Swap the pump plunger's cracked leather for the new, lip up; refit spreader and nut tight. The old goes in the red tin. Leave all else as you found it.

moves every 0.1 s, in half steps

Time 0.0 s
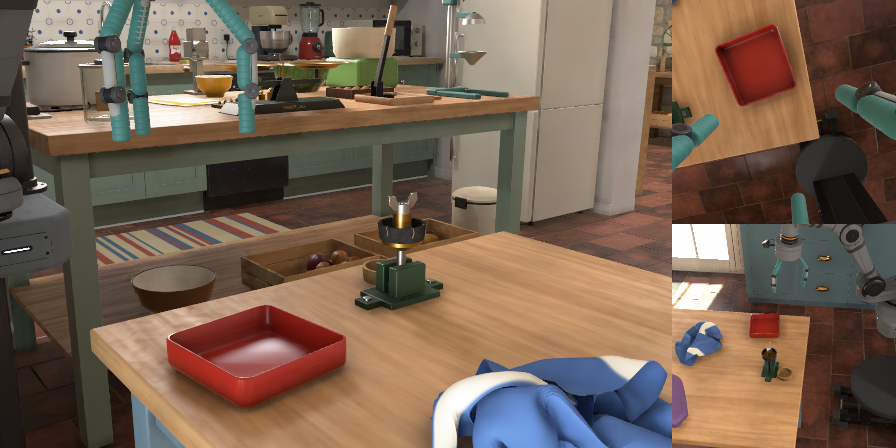C515 R461525424504599490461493408128e412474461

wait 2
R500502500
Re496484505
Re493474506
Re490470507
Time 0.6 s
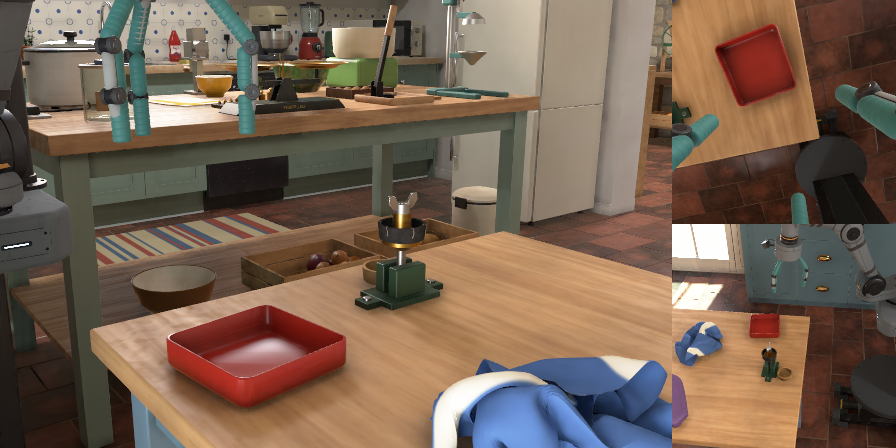C515 R461525424503599490461492408128e411471461

Re490468507
R500500500e492462507
Re492460507
Re492458507
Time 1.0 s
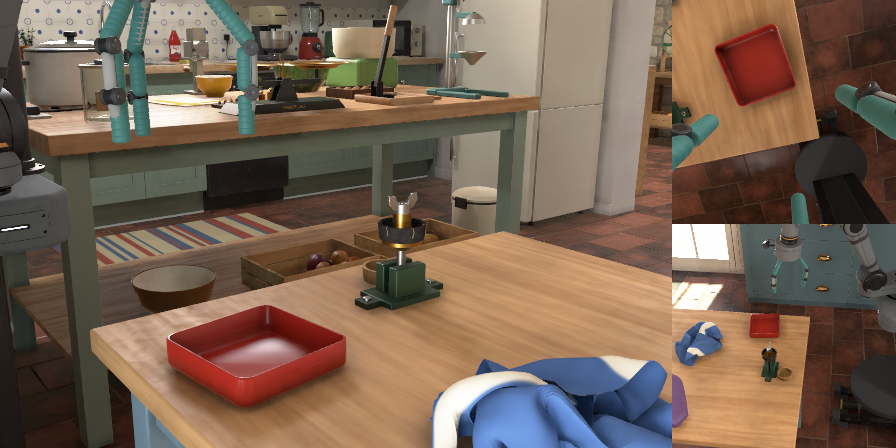C515 R461525424503599490461492408128e410463463

Re493456506
Re496456505
Re498458504
Re498458504
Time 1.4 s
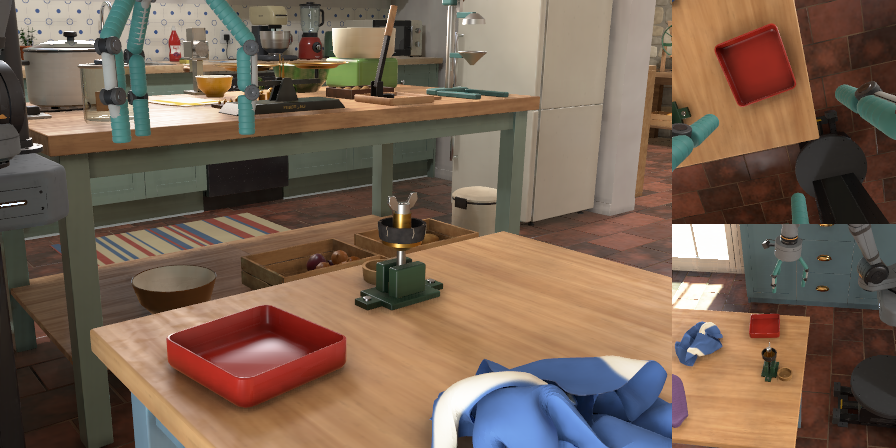C515 R461525424503599490461493408128e409454463

Re499458502
Re499458502
Re502460501
Re503460499
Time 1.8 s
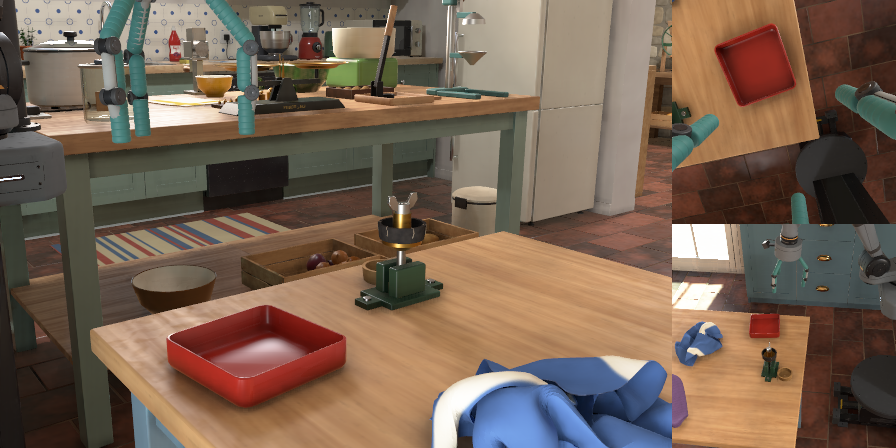C515 R461525424504599490461493408128e409445464

Re503466499
R498498499e503472499
Re502478501
R500498500e503482499
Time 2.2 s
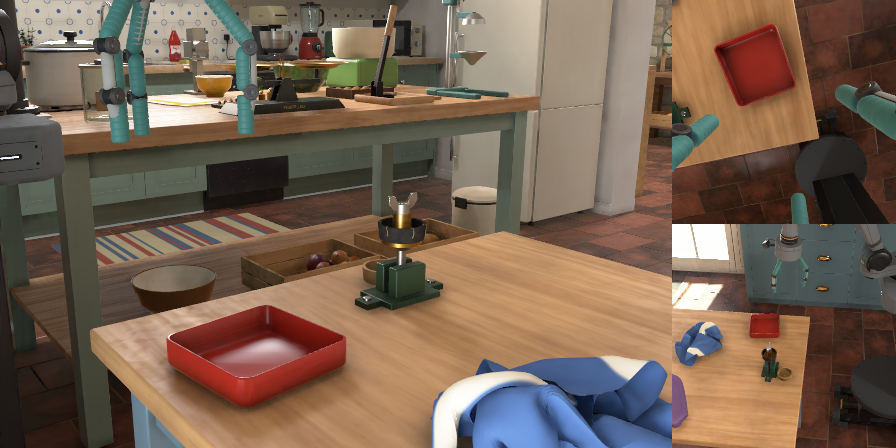C515 R460525424504599490461493408128e410439463

Re503488499
R500498500
hold
hold
hold
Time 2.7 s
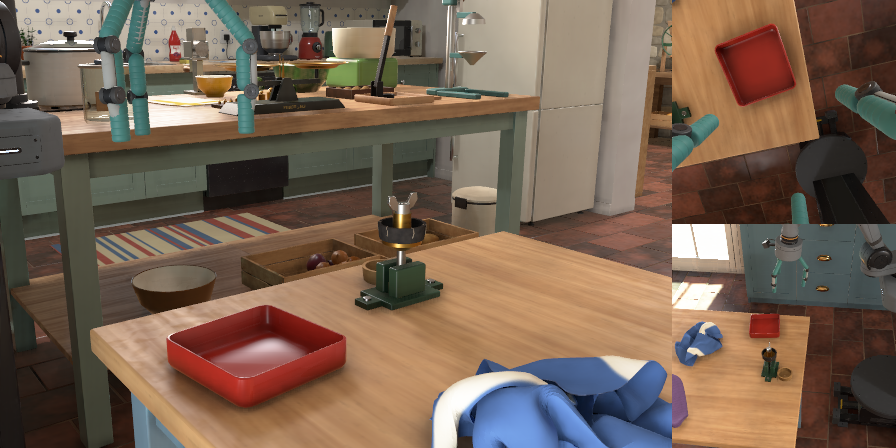C515 R461525424504599490461493408128e410438463

B504500506
B514500521
B527499538
B536498551
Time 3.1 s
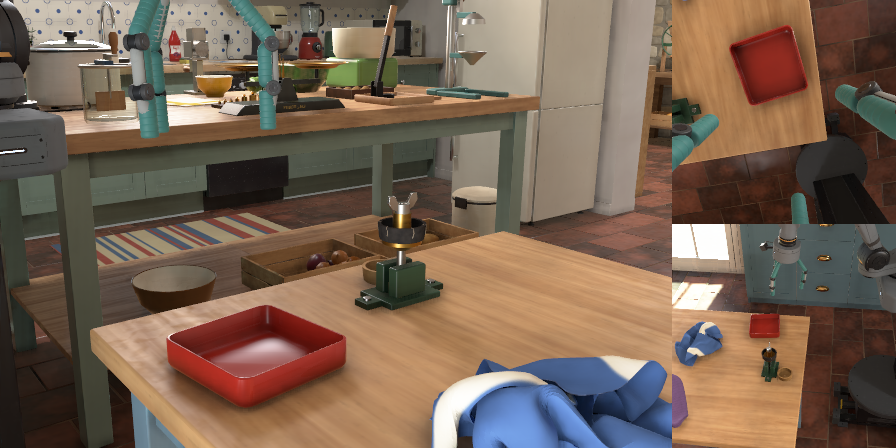C515 R468525427505599490466493406128e416437463

B538497554
B533497547
B522497532
B509498513
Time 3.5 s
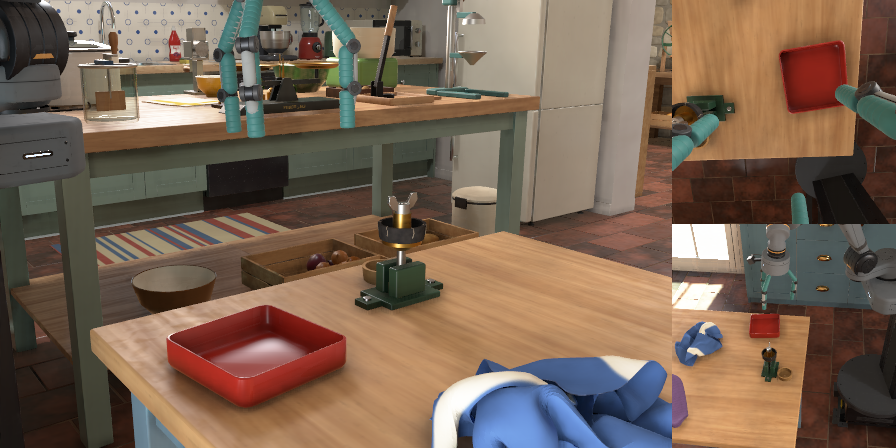C515 R487525433505599491480492402128e430438462

hold
hold
hold
hold
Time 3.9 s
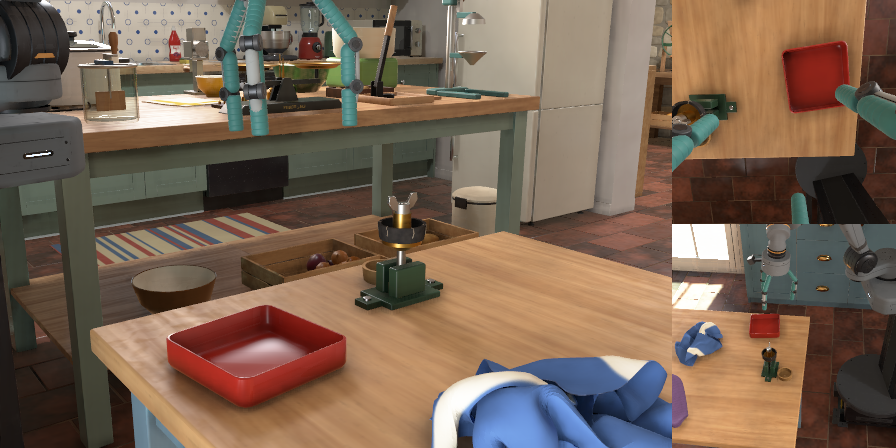C515 R487525433506599491480492402128e430438462

hold
hold
R502500501499498497460
R508500506497492492460
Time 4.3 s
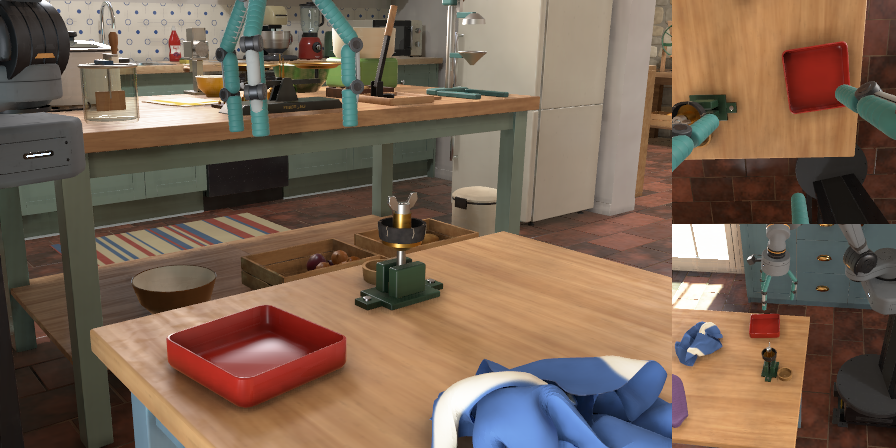C515 R487525433506599491480492402127e430437462

R516500514494484484460
R526498525491480476460
R533498533489478471460
R541498539489478471460
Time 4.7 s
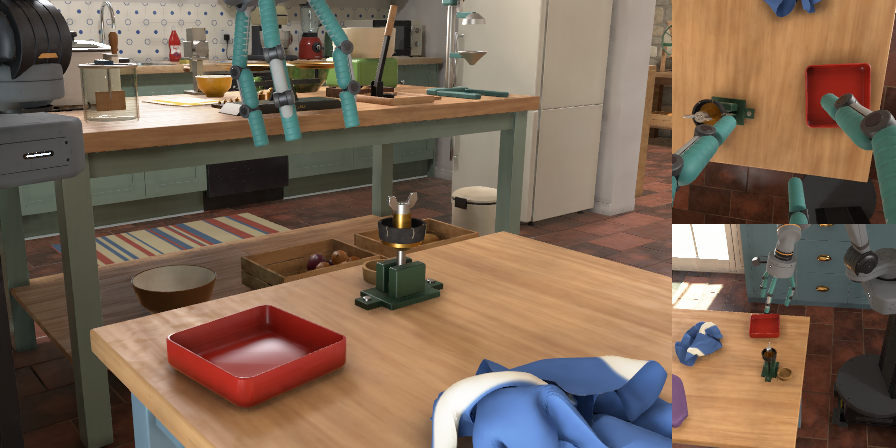C515 R492525438524596487492488401095e423435467

R546498543491478472460
R549500547496478472460
R549502547498480475460
R547506546500480491460
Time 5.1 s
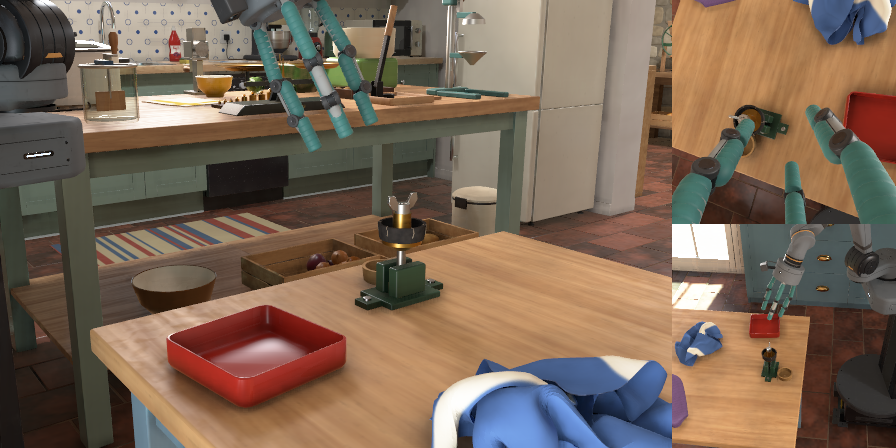C515 R503525448544589488506484401059e419433471

R544510547501480507460
R542516548502478521460
R535518543503478528460
R530520536502480529500
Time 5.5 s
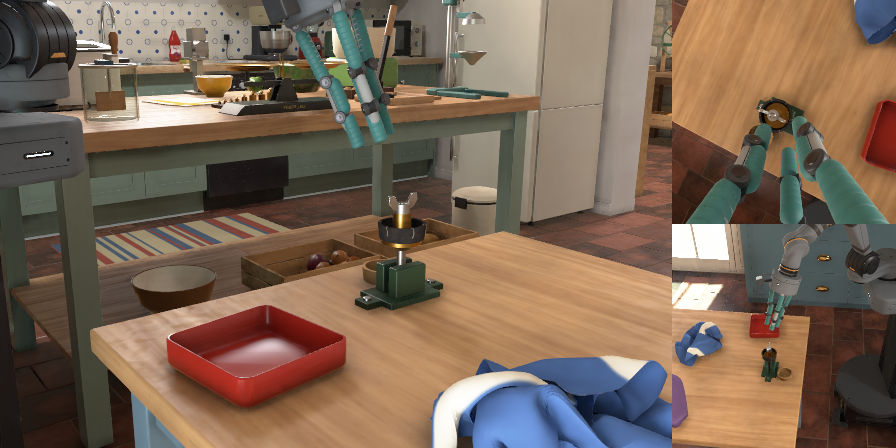C515 R512528457534594495523487404023e433438471

R524524529501480531500
R518524524501480531500
R512522517502480529500
R507518510501480527500
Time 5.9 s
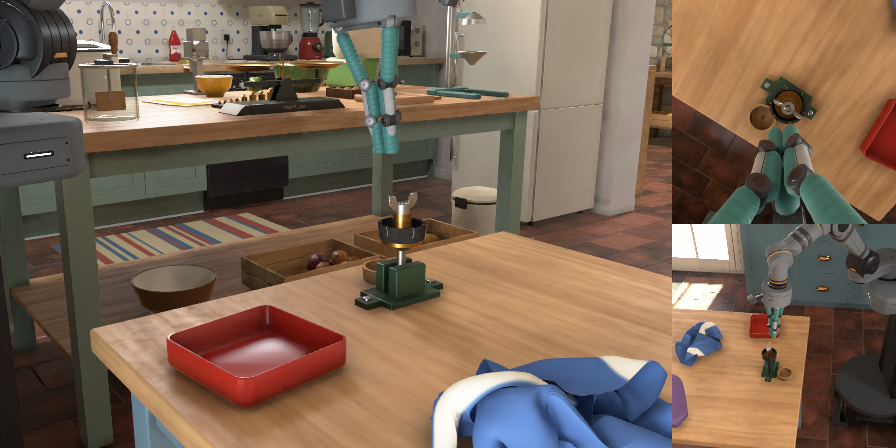C515 R515532462514599499537494407002e450448471

R504512506501480522500
R503506503500488513500
hold
hold
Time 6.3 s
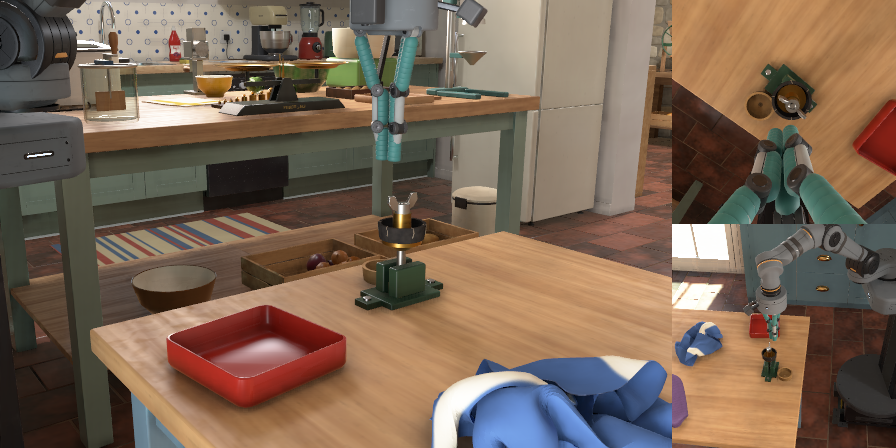C515 R516535463499600500548500412002e458456470

hold
R497524503
R496546505
R498554504
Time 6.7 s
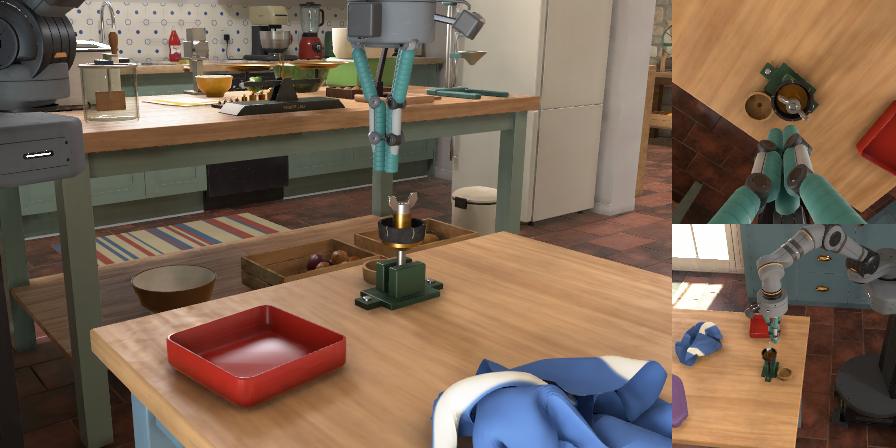C515 R516540464500600500548500412002e458456471

R498548499
R492530488
R489508477
R493498468
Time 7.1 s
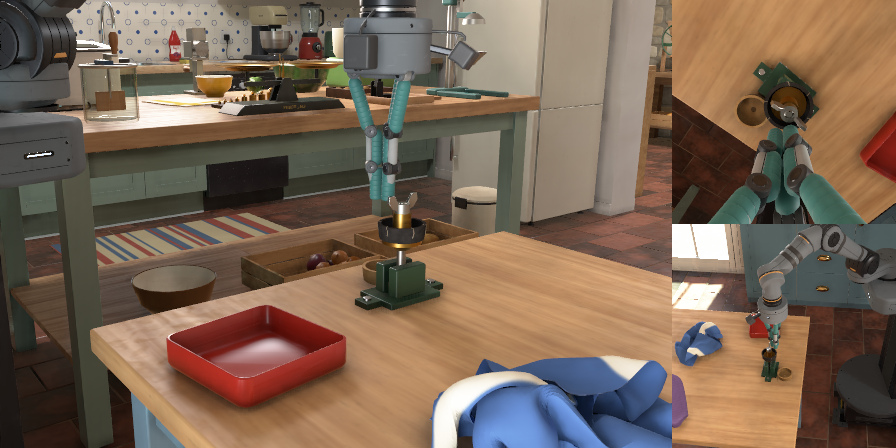C515 R515546462500600500548500412002e458456469

R502498463
R517500459
R528500462
R540500476
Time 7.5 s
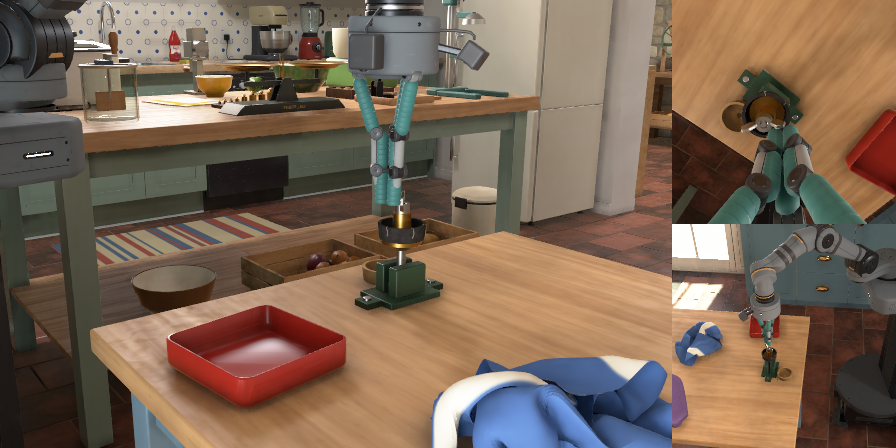C515 R517546454499600500548500412002e461460465

R548500496
R551500519
R540500538
R517502554
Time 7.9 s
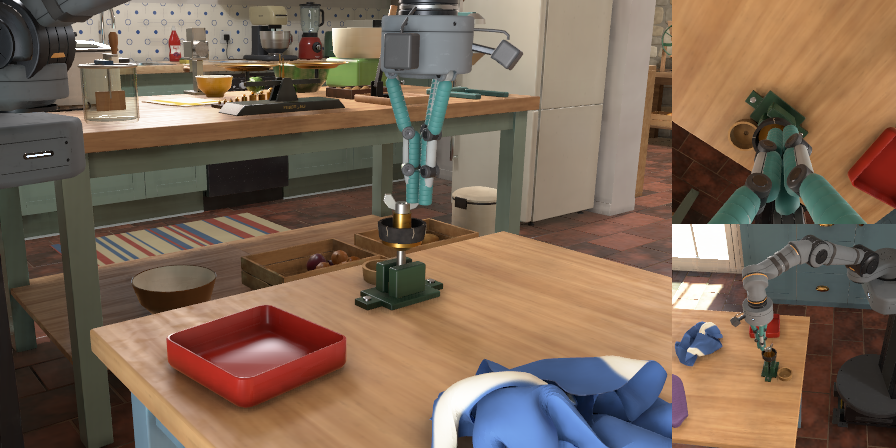C515 R526546457499600500547500412002e468471466

R491500558
R466498546
R448498527
R442498497
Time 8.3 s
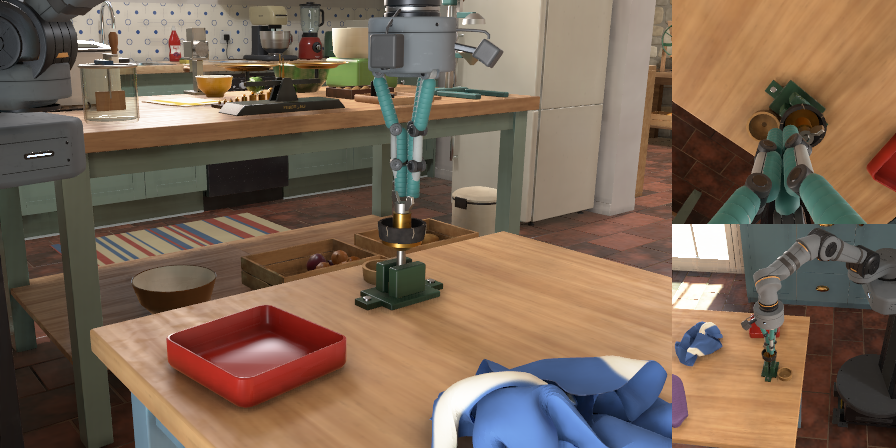C515 R521546466501600499548499412002e462461472

R450498470
R472500450
R496500441
R526500448
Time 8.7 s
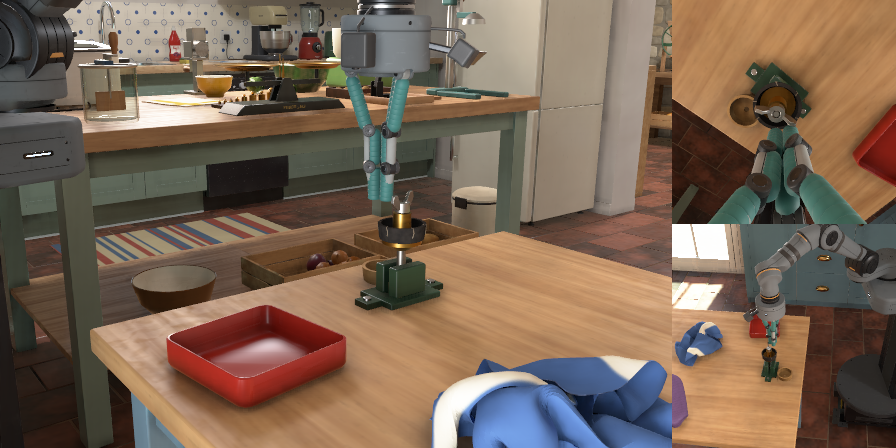C515 R514546458500600500548500412002e458457466

R545500465
R554502492
R557500520
R539500544
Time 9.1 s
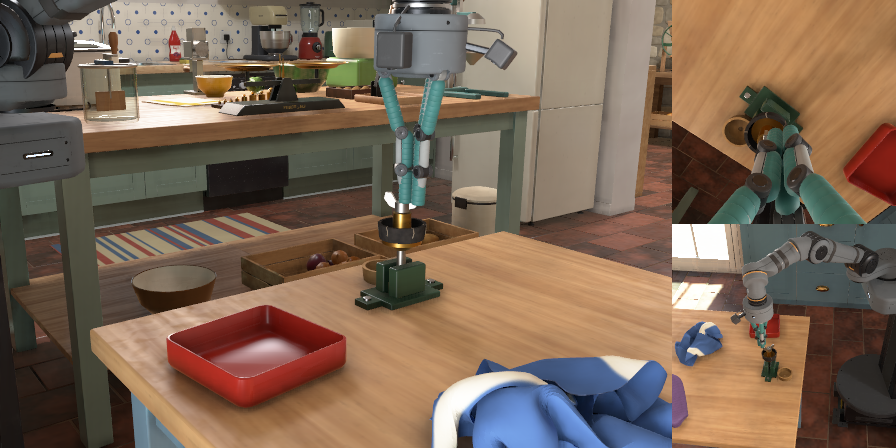C515 R524546454499600500547500412002e467469465

R515500558
R487500556
R464498545
R449498520
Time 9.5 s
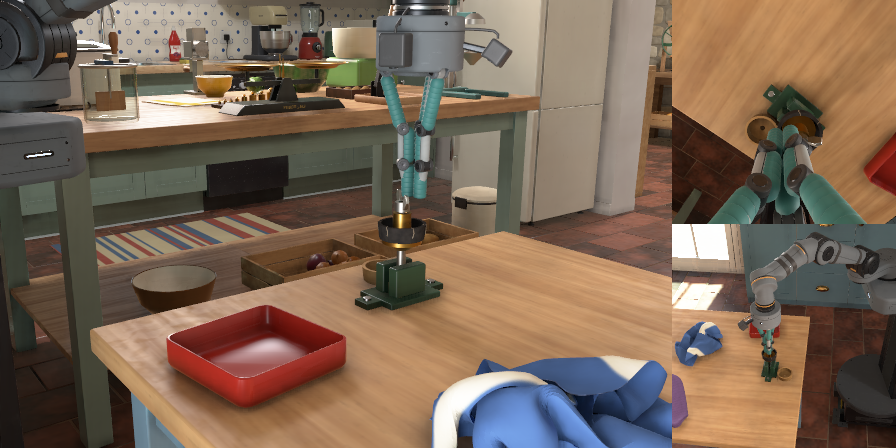C515 R523546465500600500548500412002e465464471

R443498496
R456498466
R473500448
R501500441
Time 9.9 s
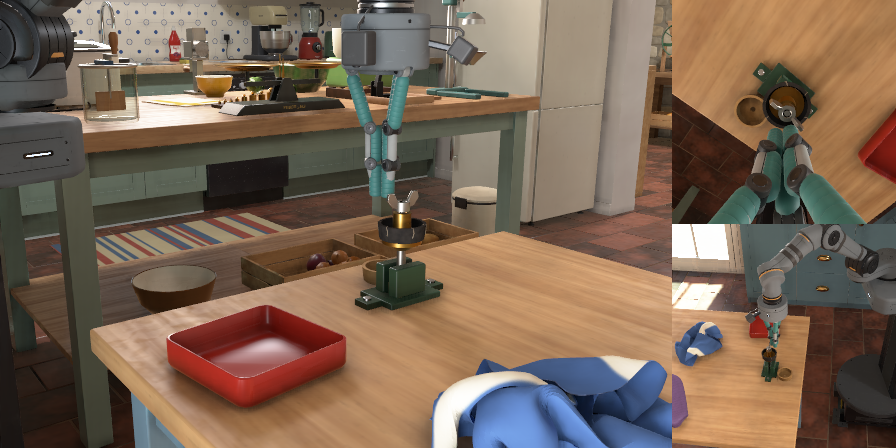C515 R514545460500600500548500412002e458456468

R529500447
R546500468
R556502493
R553502524
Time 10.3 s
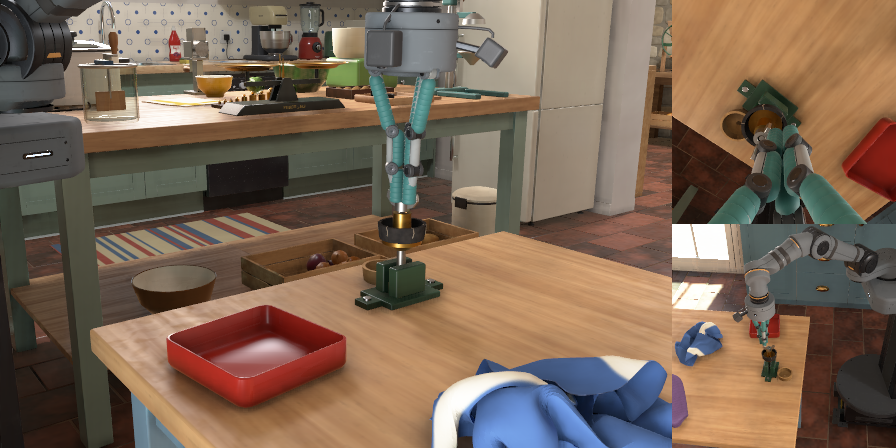C515 R521545453499600500548501412002e465466464

R538502546
R512498556
R486498555
R459498541
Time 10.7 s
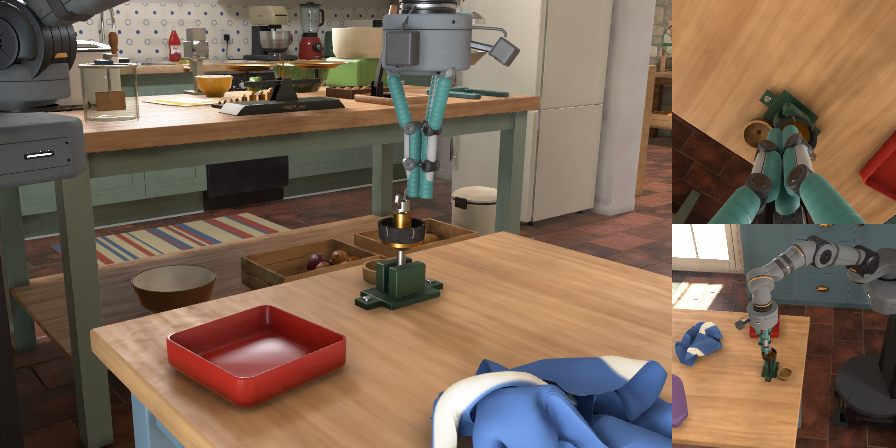C515 R525546463501600499548499412002e466467470

R444498521
R444498487
R453498463
R476500447
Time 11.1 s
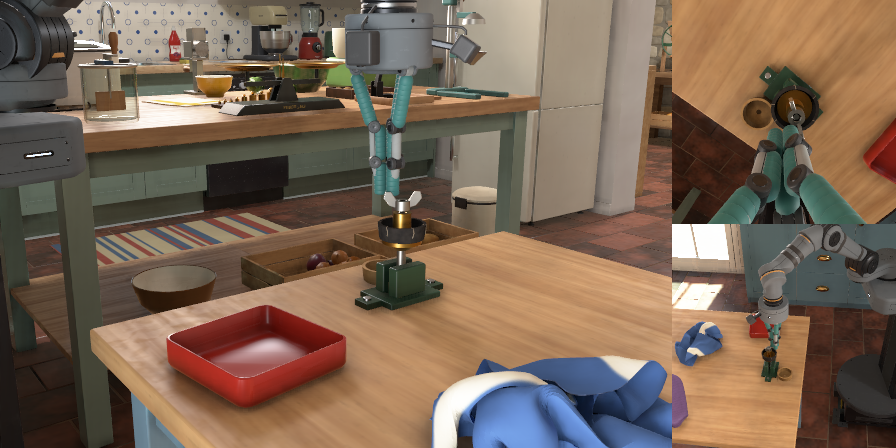C515 R515545463501600500548500412002e458456469

R505500441
R533500453
R548500472
R555502499
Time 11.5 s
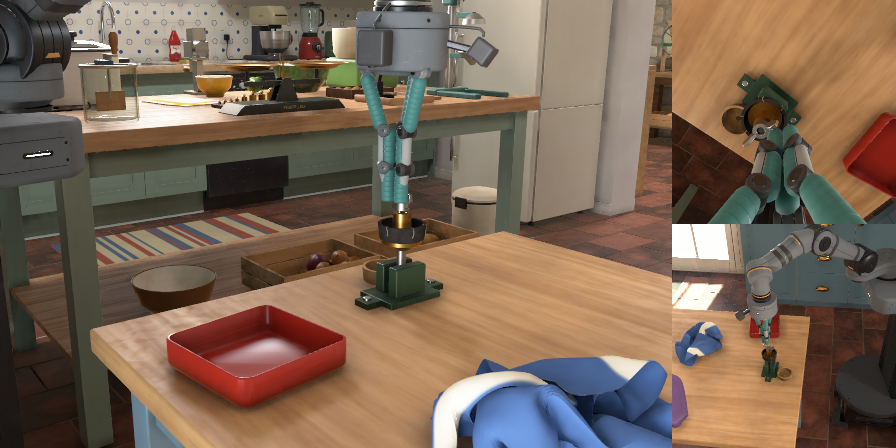C515 R519545453499600500548501412002e463463463

R554502527
R533500548
R509500557
R478498552
